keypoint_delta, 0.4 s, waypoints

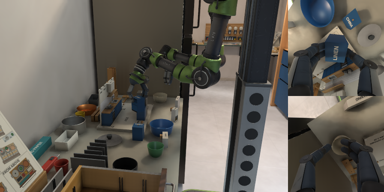R 178 489 1750, 0 100 0, -54 0 -84, 23, tips 0 -21 146, 12 20 147, -12 20 147. L -35 452 1289, 1 100 0, -80 1 -60, 43, tips 0 30 145, 12 -30 147, -12 -30 147. Base. Camera 640, 0 32 95, 100 0 0

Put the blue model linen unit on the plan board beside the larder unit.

R500501499502499505497499497t500500500i500500500m500500500 L505495540502500534498500466t500479494i500518495m500518496 B500500500
